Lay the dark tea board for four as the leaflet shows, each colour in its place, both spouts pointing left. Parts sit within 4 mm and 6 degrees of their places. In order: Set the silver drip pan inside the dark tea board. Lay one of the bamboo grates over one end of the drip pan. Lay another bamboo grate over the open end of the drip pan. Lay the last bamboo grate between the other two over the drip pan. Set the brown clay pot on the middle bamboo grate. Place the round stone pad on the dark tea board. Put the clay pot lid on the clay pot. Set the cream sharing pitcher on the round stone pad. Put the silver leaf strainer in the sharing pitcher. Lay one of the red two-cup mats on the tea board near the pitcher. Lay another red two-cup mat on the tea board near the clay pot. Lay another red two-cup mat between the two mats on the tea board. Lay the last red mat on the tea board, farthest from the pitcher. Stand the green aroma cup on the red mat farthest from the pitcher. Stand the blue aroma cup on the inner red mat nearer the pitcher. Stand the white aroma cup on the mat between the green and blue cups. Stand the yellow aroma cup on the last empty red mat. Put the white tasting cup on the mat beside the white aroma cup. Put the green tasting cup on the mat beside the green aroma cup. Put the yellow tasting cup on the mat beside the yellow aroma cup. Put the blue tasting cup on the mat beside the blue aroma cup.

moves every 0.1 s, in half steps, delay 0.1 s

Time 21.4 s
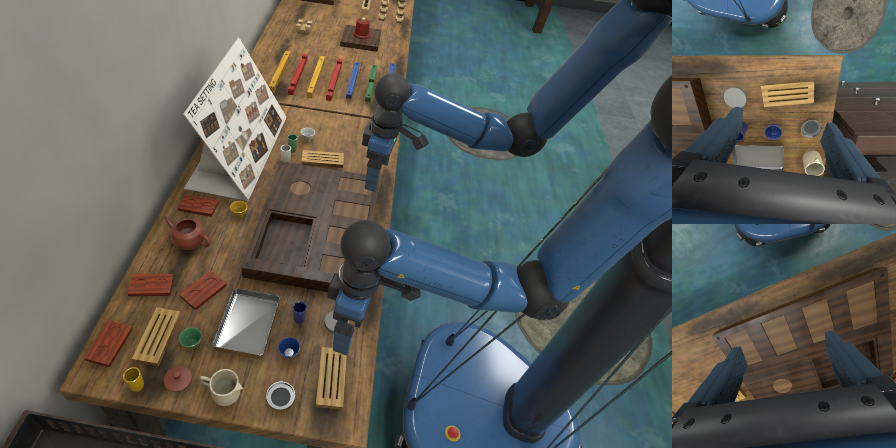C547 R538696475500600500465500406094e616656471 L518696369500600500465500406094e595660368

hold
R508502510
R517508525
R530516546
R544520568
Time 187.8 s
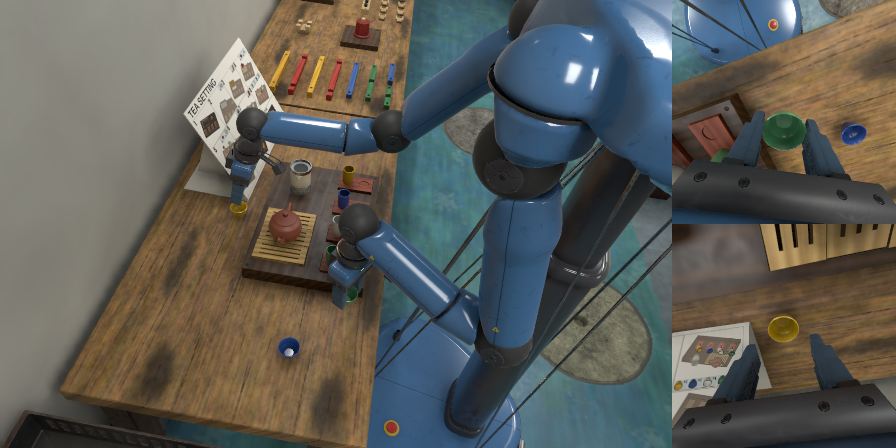C547 R451726485480598503484500401060e542663477 L521720405499600499436499423046e581681356

L514510623
L509520603
L505530565
L503530531
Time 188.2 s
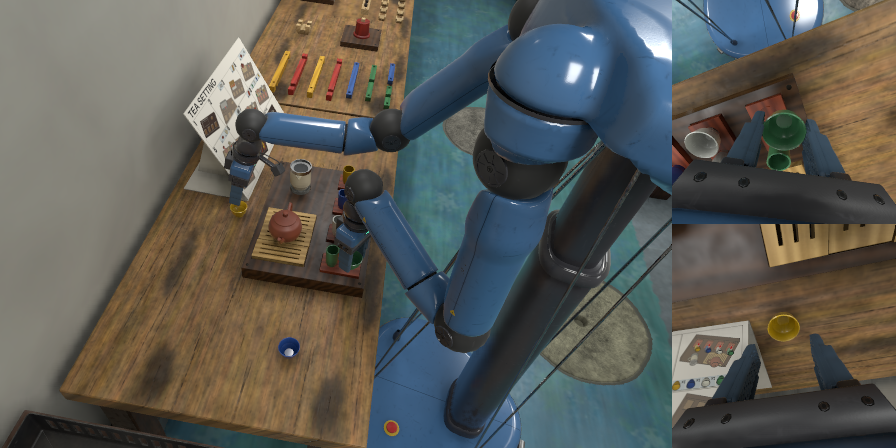C547 R451726485479598504484500401060e542663477 L524723430500600499436499423046e566684366

hold
L500502502
hold
hold
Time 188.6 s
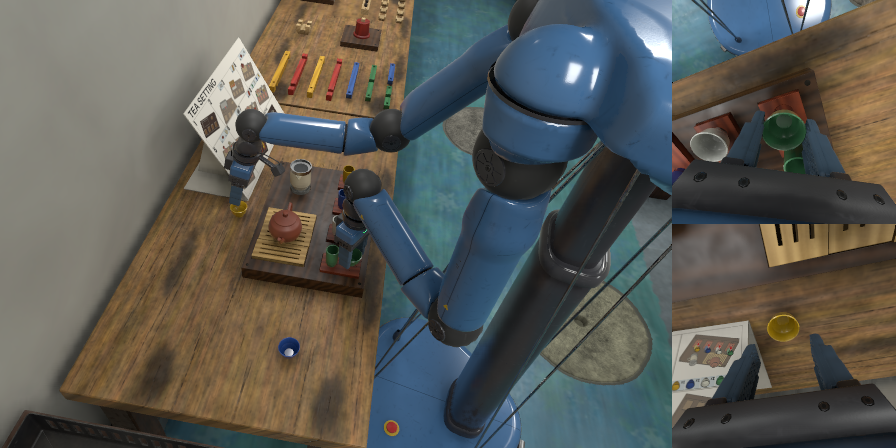C547 R451726485479598504484500401060e542663477 L524726434500600500436500423046e565684367

hold
hold
R500500500
hold
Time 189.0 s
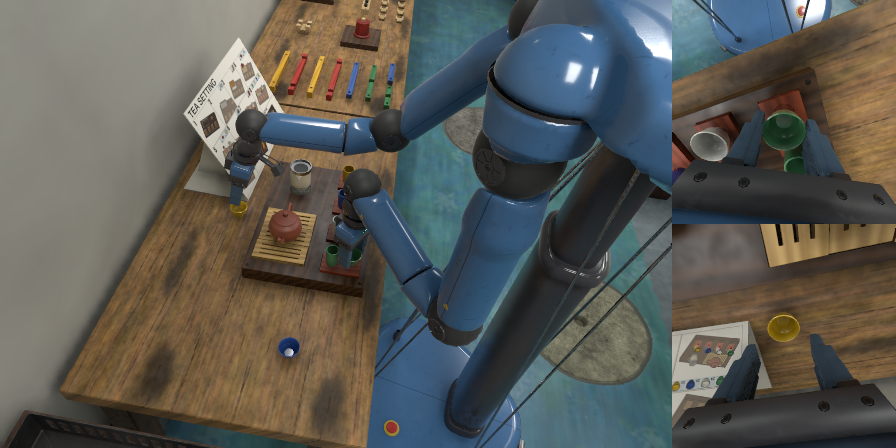C547 R451727485479598504484500401060e542663477 L524726435500600500436500423046e565684368

L502500500
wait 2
R498518501 L500510498
R496538501 L500518498
R494552501 L500520498
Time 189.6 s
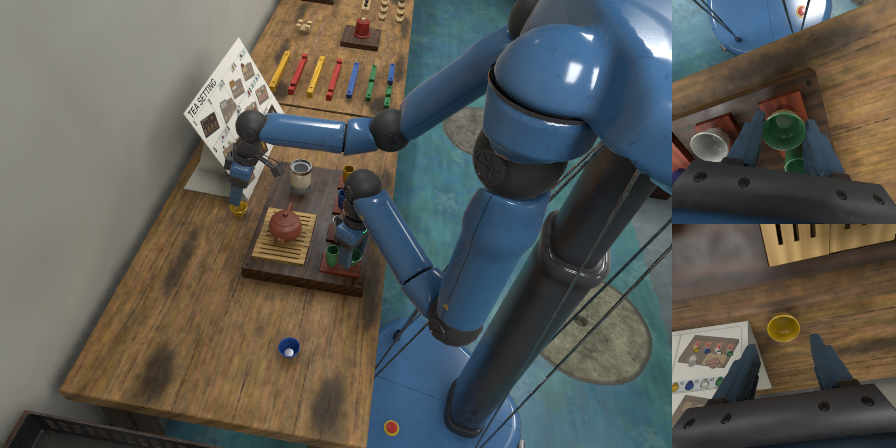C547 R450728486479598504484500401060e542662477 L524727435500600500436500423046e565684367

R492556500500502500500 L500516500
R496546501 L500508500
R498528500
R502512500
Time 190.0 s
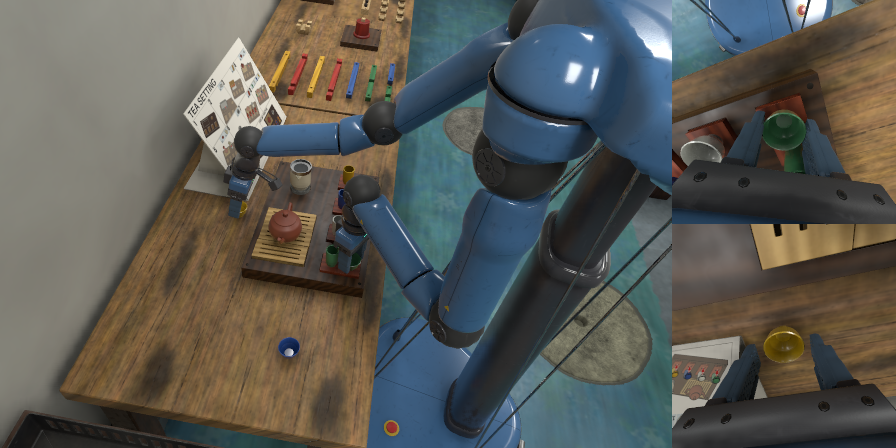C547 R449740486480598504483500401060e537658477 L524731434500600500436500423046e565684367

R502502500
hold
R500500500500500500480
hold
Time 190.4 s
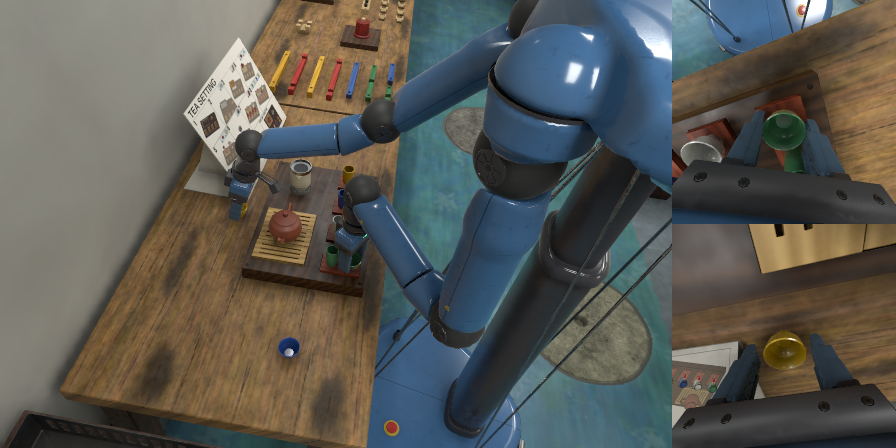C547 R449741486480598504483500401060e537657478 L524731434500600500436500423046e565684367

hold
R500500500
hold
hold
hold
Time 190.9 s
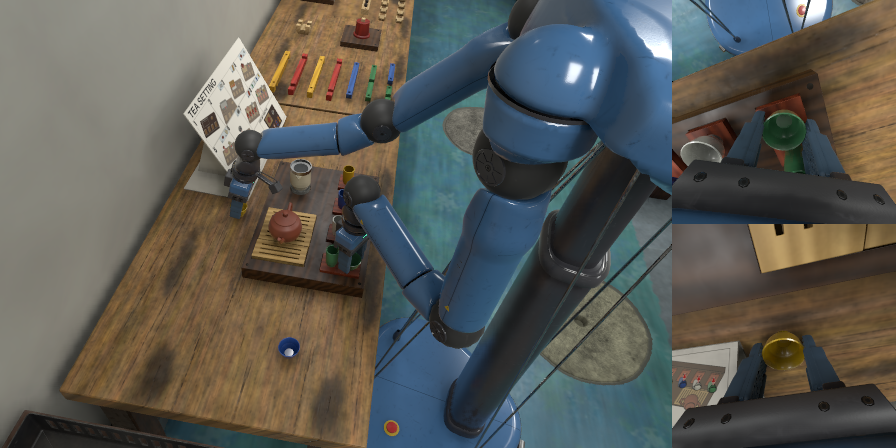C547 R449741486480598504483500401044e536657478 L524731434500600500436500423046e565684367

R500500500500500500495
hold
hold
L500500500500500500511
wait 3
R500492500 L500494500
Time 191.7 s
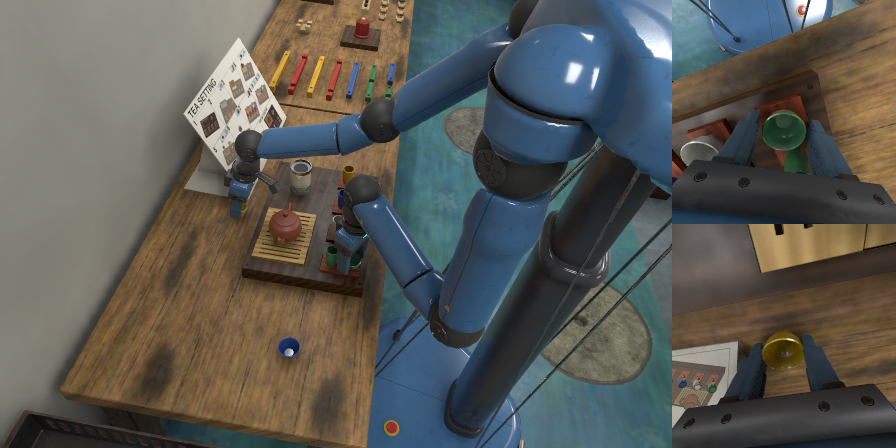C547 R449741486480598504483500401044e536657478 L524731434500600500436500423057e565684367

R500480500 L500482500
R500454500 L498466500
R500424500 L497454497501500502500
R502400499 L490452483503500503503
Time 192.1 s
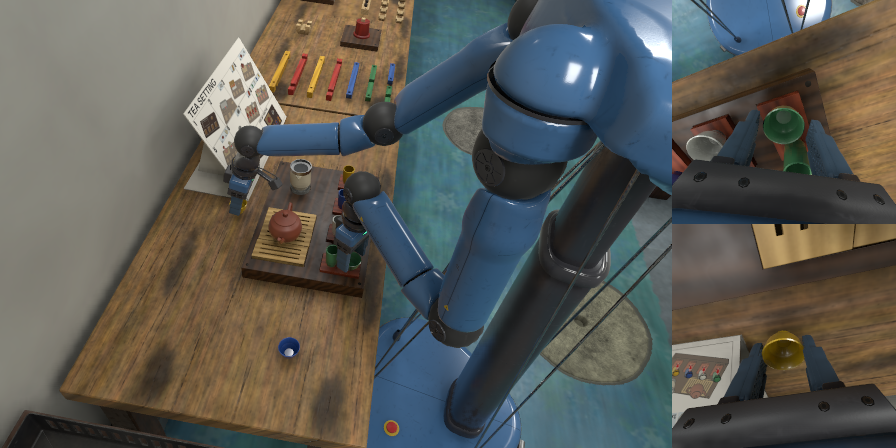C547 R449738486480598504483500401044e539659477 L524728434500600500436500423057e565684367

R500382498 L476458461503500503500
R512384503 L459476437
R535402508500502498500 L448500418497500497500
R568434518500506498500 L442516406495500497500
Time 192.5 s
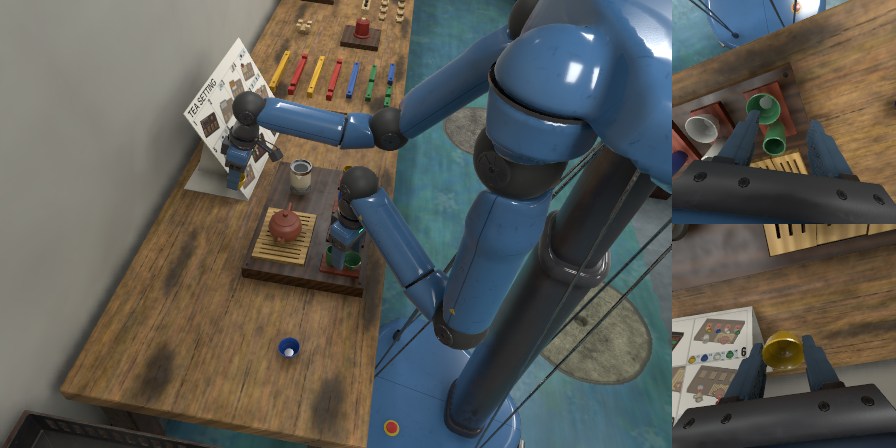C547 R450712486479598504483500401044e542662477 L519718426498600503436501423057e568684365

R598470529500510500500 L439520403496500499500
R617492534498510500500 L439520403
R626500534499510498500 L439520403
R628502534500512498500 L440520406
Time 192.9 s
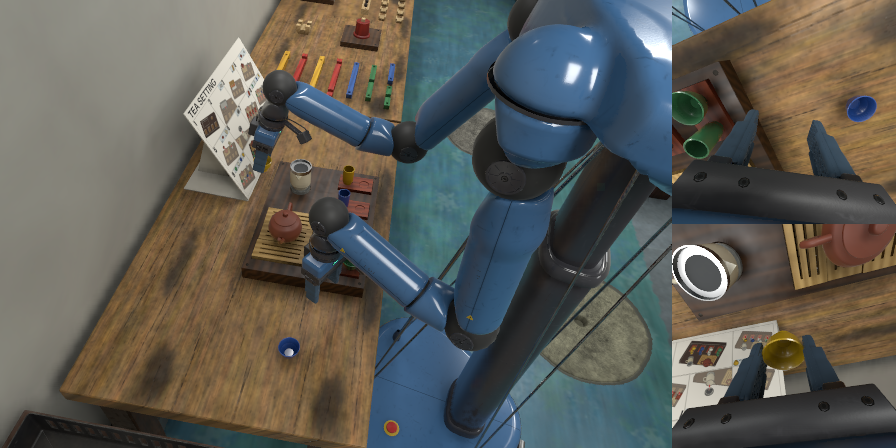C547 R470703491479598504478500403044e557673478 L505722405500600501436501423060e572683366

R626502534500512498500 L440520408
R624502533500512498500 L447518420
R623502535500512498500 L460512441
R627502536500510498500 L478506464
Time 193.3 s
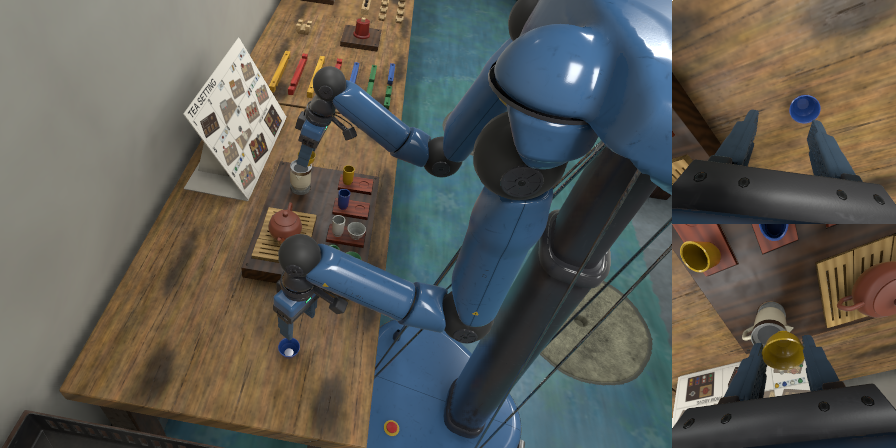C547 R497703498480598506469500405044e579681478 L493726386500600501436501423060e569684370

R628502534500510498500 L491502486
R620510532500510498500
R608524530500510498500 L500500500
R581552521500508498500
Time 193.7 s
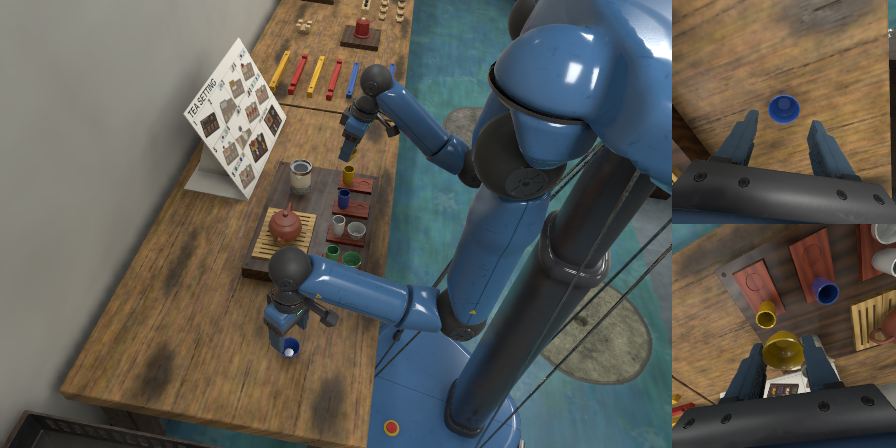C547 R525704506480598508462500407044e600684472 L490727381500600500436500423060e568684371

R542584512
R515594506
R504576501502502500500
R502548500
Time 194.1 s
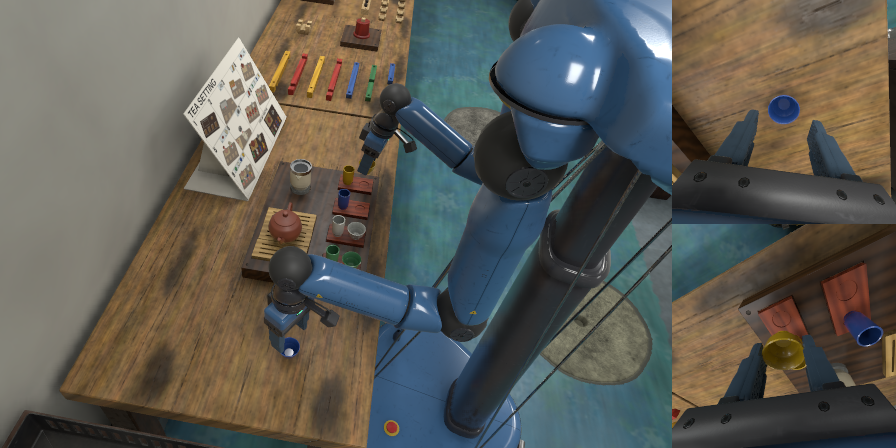C547 R536719509482598508459500409044e613683465 L490727381500600500436500423060e568684371

R502518500
hold
hold
hold
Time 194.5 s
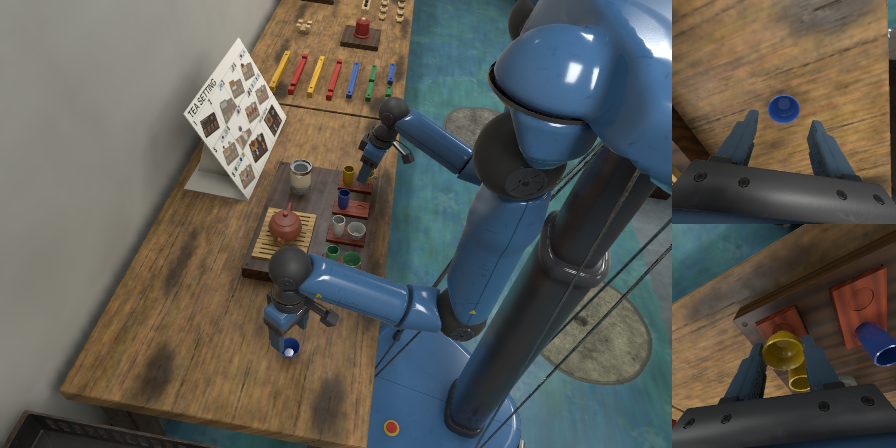C547 R536726509481598509458500409044e615683464 L490727381500600500436500423060e568684371

R498510500 L500518500
R498518500 L500538500
R500520500 L500552500
R500516500 L500558500
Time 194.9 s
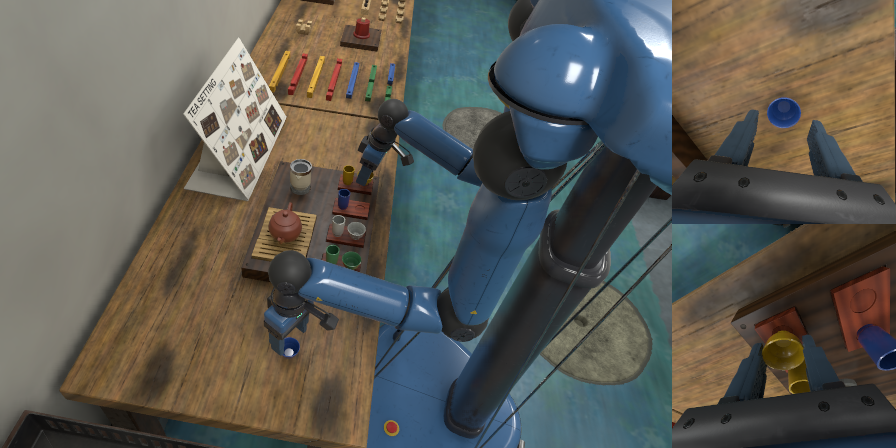C547 R536728509481598509458500409044e615683464 L490731381500600500436500423060e568684371

R500508500 L500548500
L500528500
L500512500
hold
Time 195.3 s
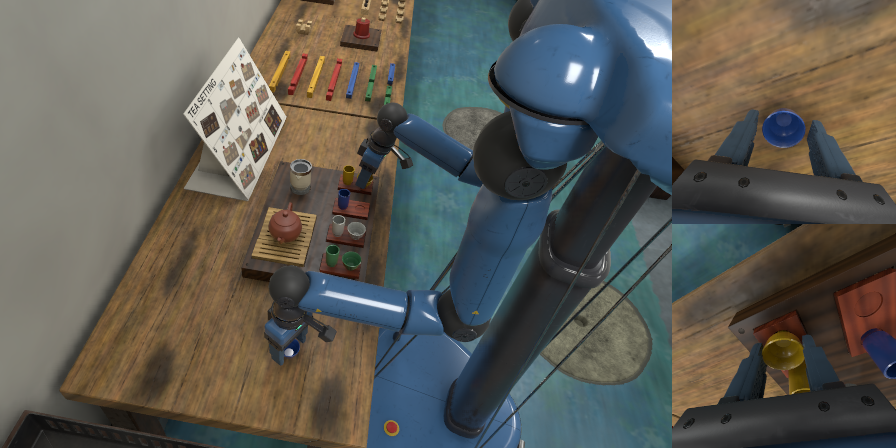C547 R536730509481598509458500409044e615682464 L490741381500600500436500423060e569684371

L500500500
L500500500500500500481
hold
hold
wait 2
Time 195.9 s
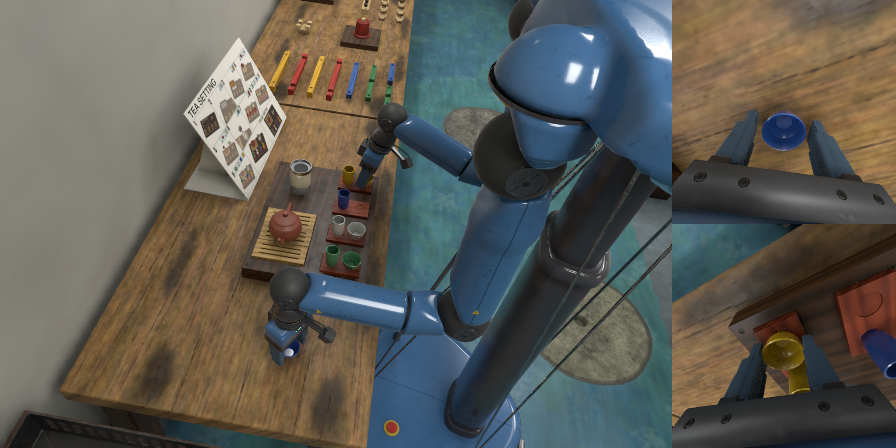C547 R536730509481598509458500409044e615682464 L490742381500600500436500423059e569684371

L500500500
hold
L500500500500500500495
hold
hold
R500500500500500500513
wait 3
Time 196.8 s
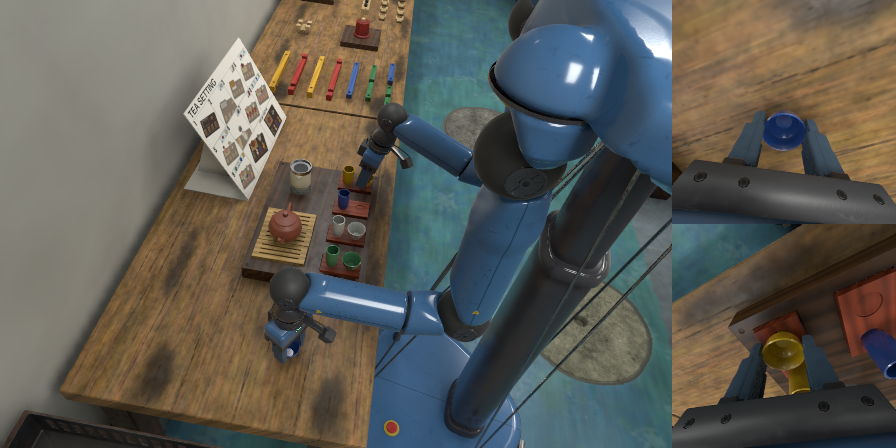C547 R536730509481598509458500409045e615682464 L490742381500600500436500423044e569684371

hold
hold
R500494500 L500494500
R500482500 L500480500
R503466503 L500456500
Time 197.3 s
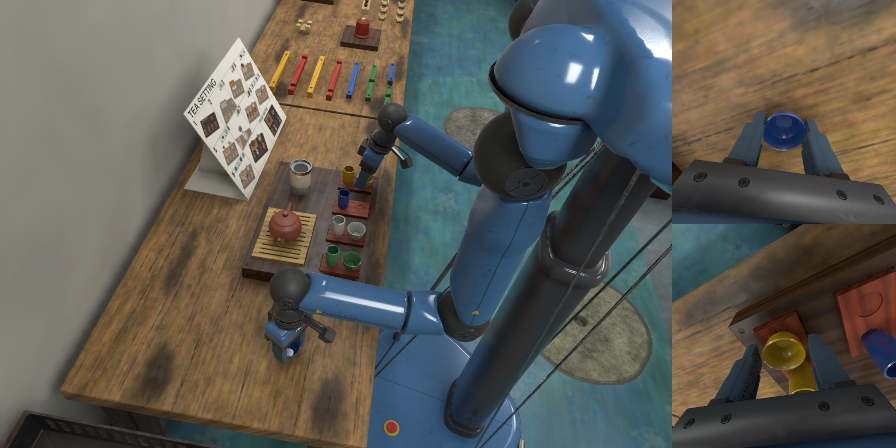C547 R536730509481598509458500409057e615682464 L490742381500600500436500423044e569684371

R508454508500500498500 L500430500
R521446524499500496537 L498406500501500506500
R544444549500500492500 L494390501502500517500
R560452570502502490500 L497388512503500523500
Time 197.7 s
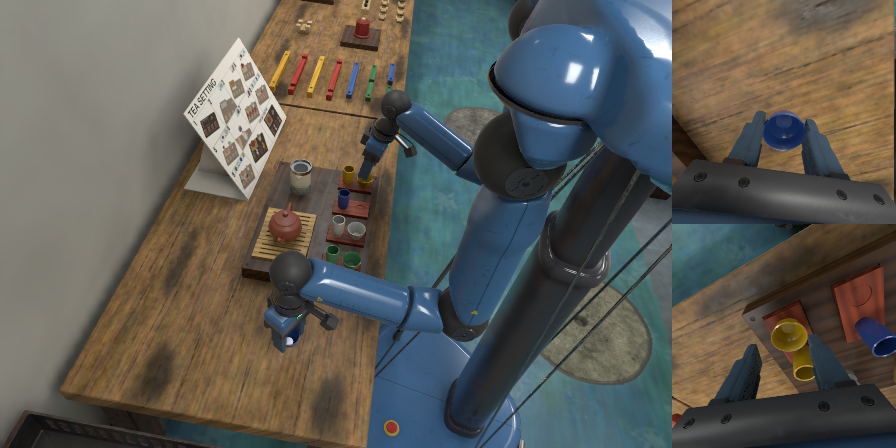C547 R538720511483598509458501409057e613683464 L489727381497600500436499423044e569684371

R566464577502502490500 L506398528505500522500
R562476570500500490500 L520428554507500516500
R549484555500500490500 L533464586507500506500
R529492536 L542488609509500498500
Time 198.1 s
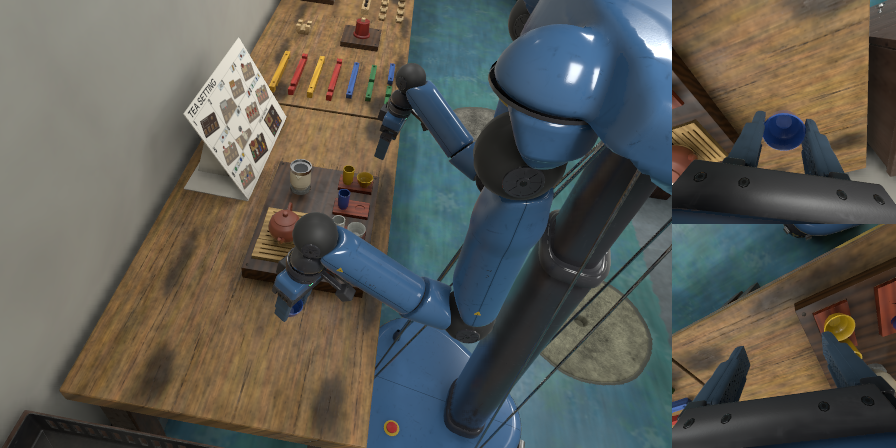C547 R552712527489599510458504409093e607684465 L491706387482598504437491423044e571684369

R511498515 L547498616513502499500
L548500618513502499500
L548502618511500496500
L550502619510500494500
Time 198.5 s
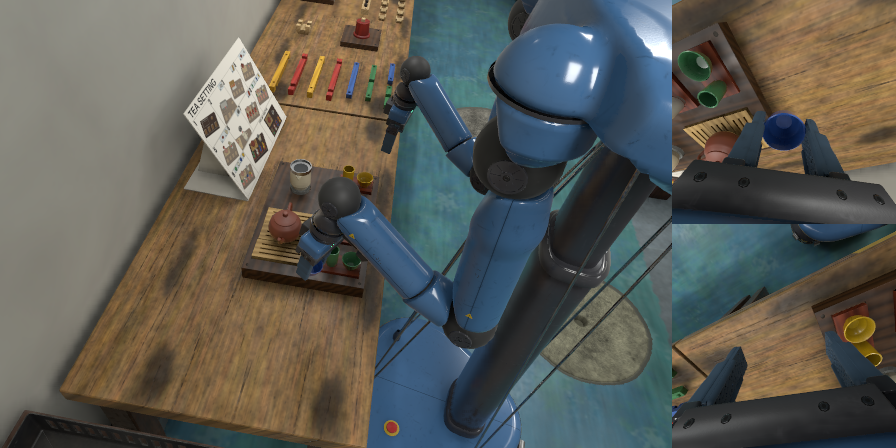C547 R555711531492599510458506409094e605684467 L501704412482598510437497423044e570684366

L550502619510502492500
R500500502 L550500619508502492500
L550500619504502491500
L550502617502502490500
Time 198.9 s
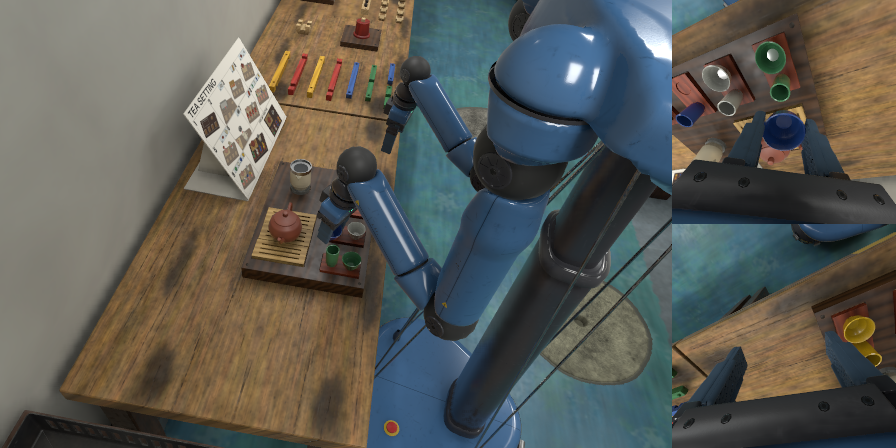C547 R556711531492599510458506409094e605684467 L512704438486598516436504423044e562684372

L550502617502500492500
L550500617500500492500
L551500615498500491500
L548510608494500492500
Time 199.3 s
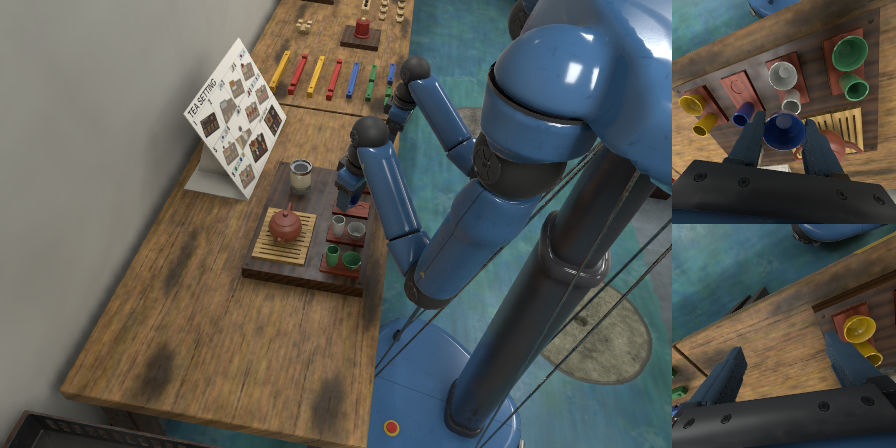C547 R555711531492599510458506409094e605684467 L523704463492598516436508424044e555682388

L541528594487500493500
L532554565483500492500
L517584531481500493500
L508592508485500494500
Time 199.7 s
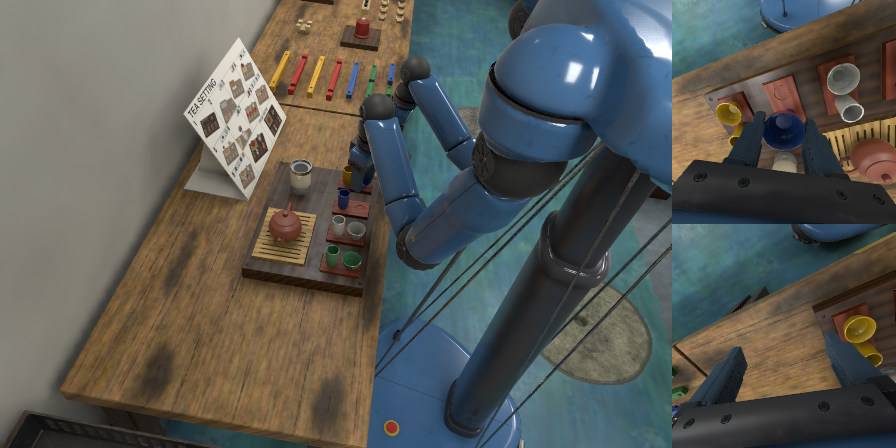C547 R556711531492599510458506409094e605684467 L531708482497600509436505423044e553677406

L502574499
L500546498498500500500
L500520498
hold
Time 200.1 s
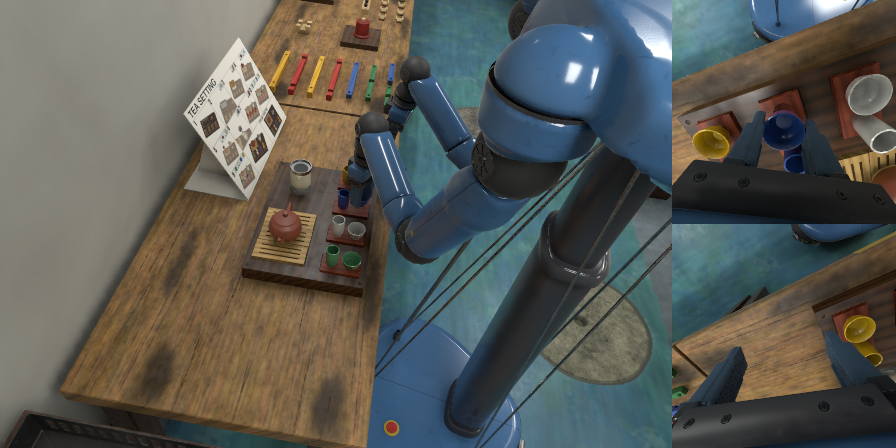C547 R555711531492599510458506409094e605684467 L532726484500600500436500423044e553676407

hold
hold
L500510500
L500518500502500500500
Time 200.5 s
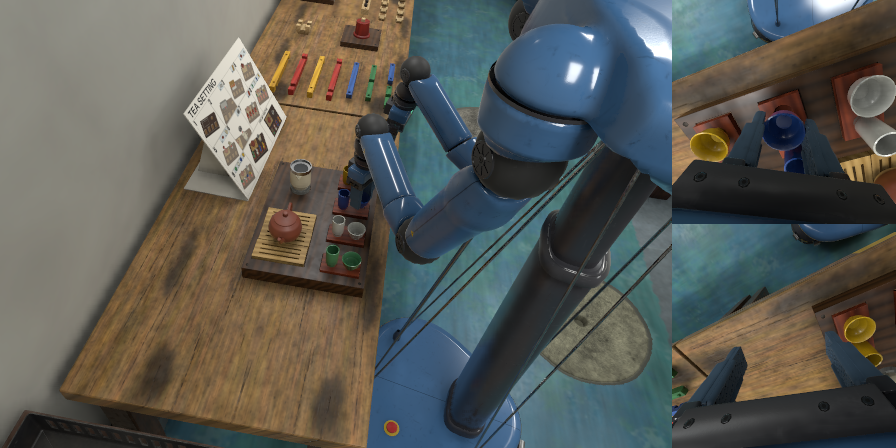C547 R556711531492599510458506409094e605684467 L533727484500600500436500423044e553676407

L500518498
L500514498
L500508500
hold
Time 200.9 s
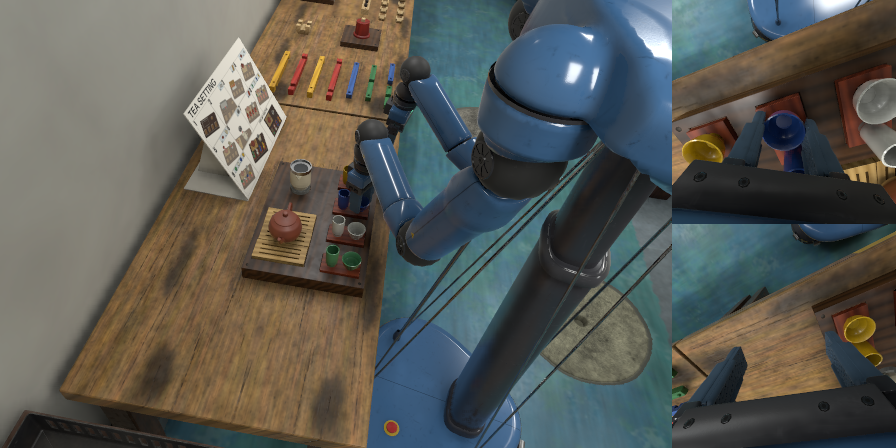C547 R555711531492599510458506409094e605684467 L533730484500600500436500423044e553677406

hold
L500502500500500500513
hold
hold
hold
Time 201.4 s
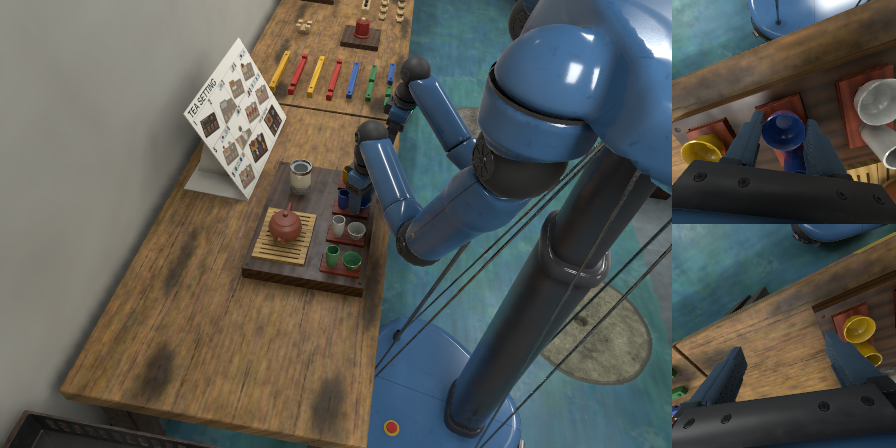C547 R556711531492599510458506409094e605684467 L533731484500600501436500423055e553677406

hold
hold
L500492500
L500478500
L499462498
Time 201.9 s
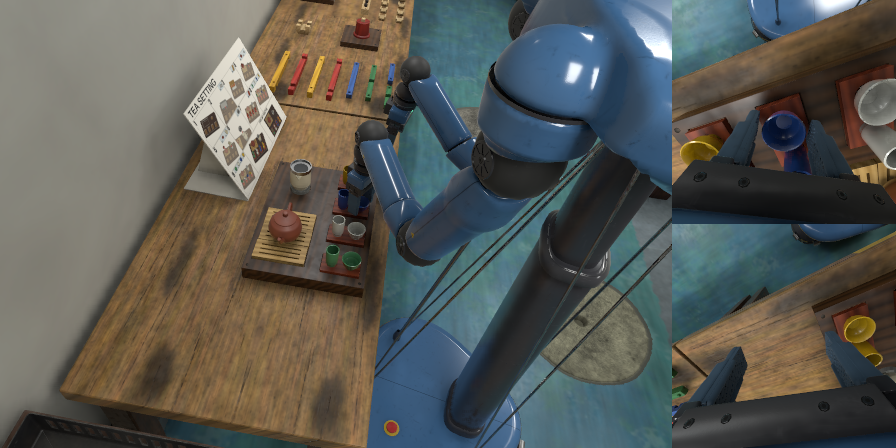C547 R556711531492599510458506409094e605684467 L533730484500600501436500423057e553677406

L497448495
L485444476500500502537
L465450447
L449464418501500502500
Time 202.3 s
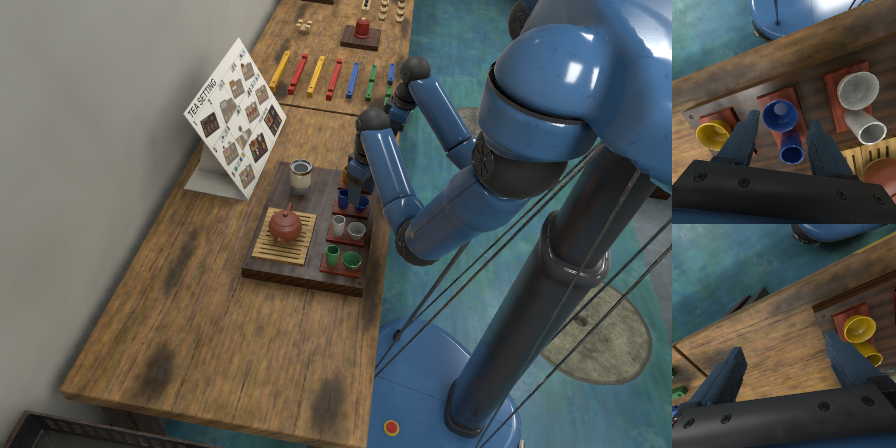C547 R556711532492599510458506409094e605684467 L531720482499600501436500423057e553677406

R500498498 L442482400503500505500
L441492392503500505500
L444494388503500507500
L451494386503500507500
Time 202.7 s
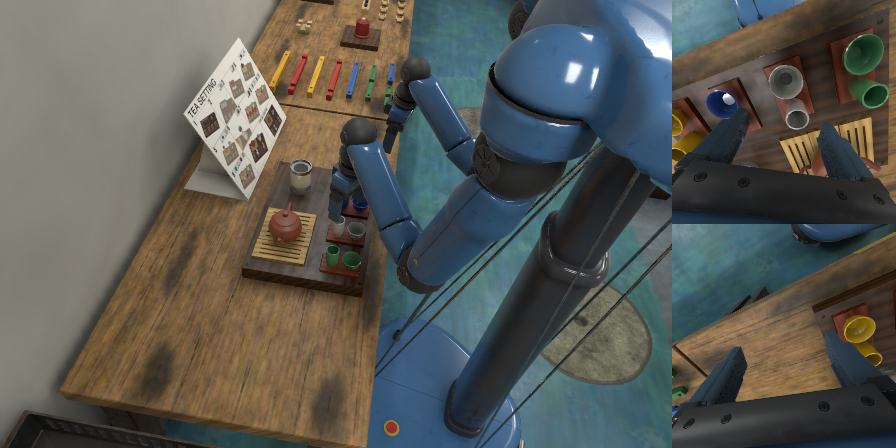C547 R556711531492599510458506409094e605684467 L521715464497600503436500423086e553681391

L456494383501500506500
L460494382499500506500
L465494379499500506500
L469496378
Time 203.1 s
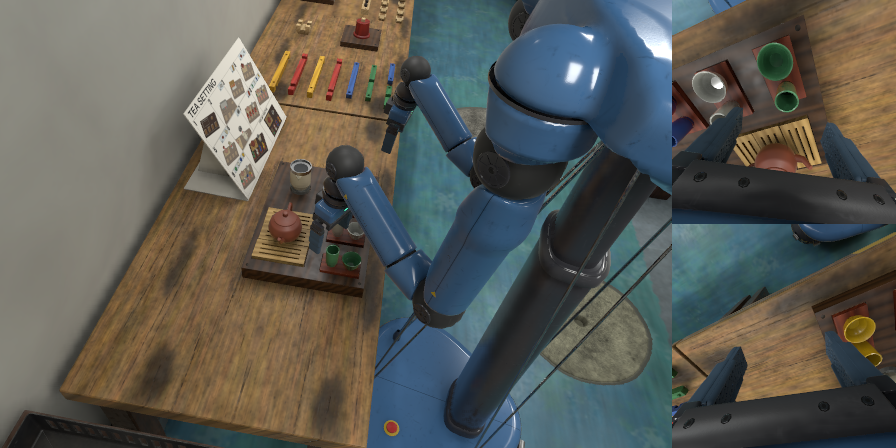C547 R556711531492599510458506409094e605684467 L509713436492600505436499423094e560684375

L476496377499500504500
L482494377497500503500
L488494378496500501500
L494496396496500499500
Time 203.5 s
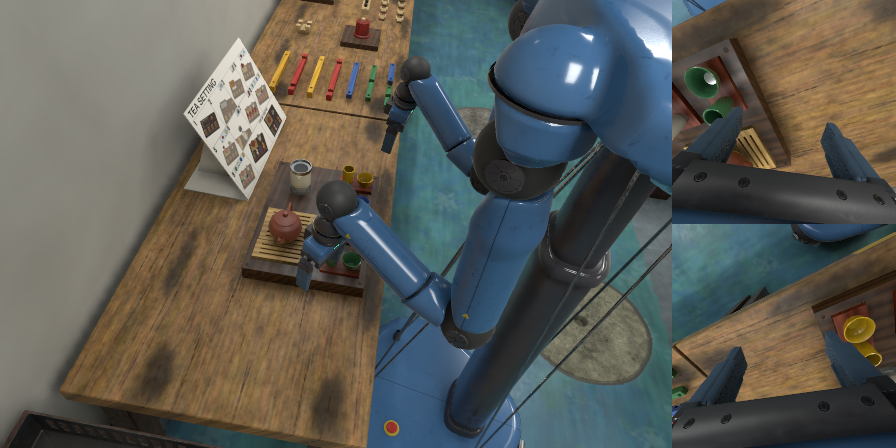C547 R556711531492599510458506409094e605684467 L503711409490599505436498423094e571683366

L496498423
L497498454
L499500479
hold
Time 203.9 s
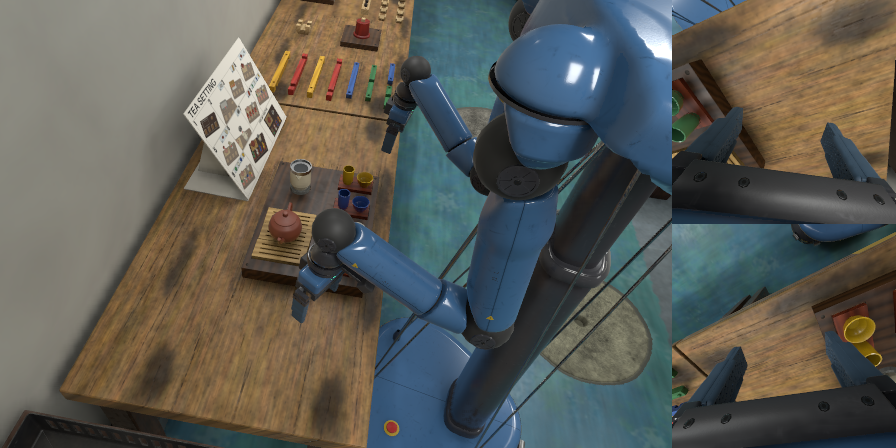C547 R556711531492599510458506409094e605684467 L502711391491599504436497423094e578683366

hold
hold
hold
hold
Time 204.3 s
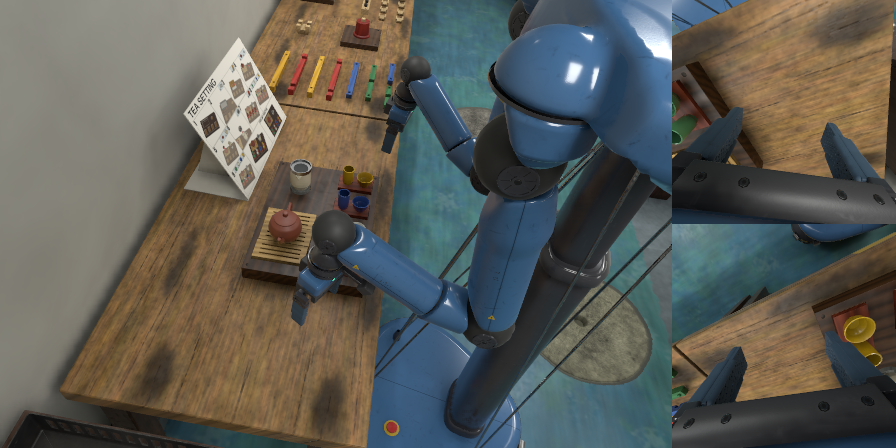C547 R556711531492599510458506409094e605684467 L502711391490599504436497423094e578683366

hold
hold
hold
hold
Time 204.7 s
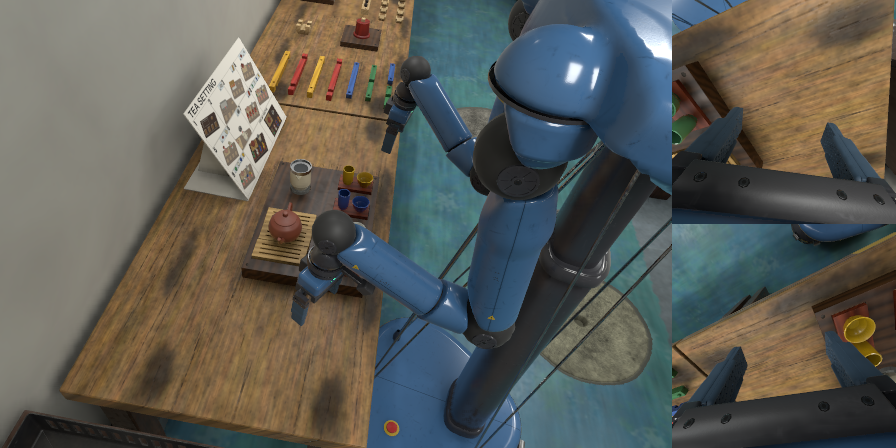C547 R556711531492599510458506409094e605684467 L502711391490599503436497423094e578683366

hold
hold
hold
hold
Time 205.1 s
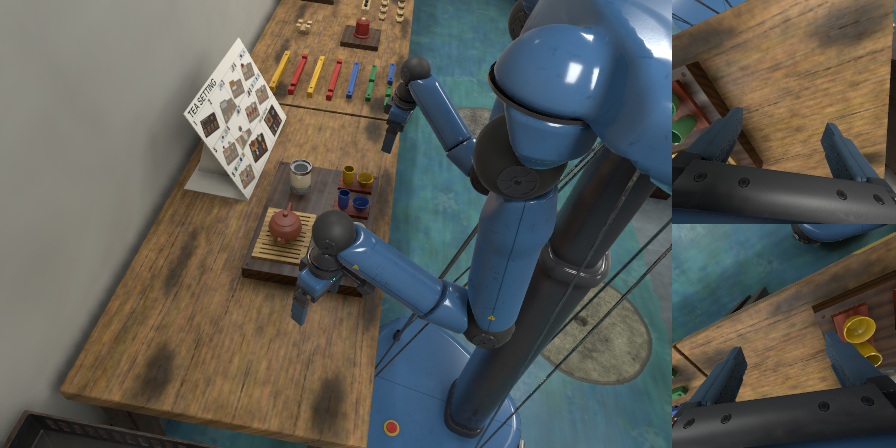C547 R556711531492599510458506409094e605684467 L502711391490599503436497423094e578683366

done
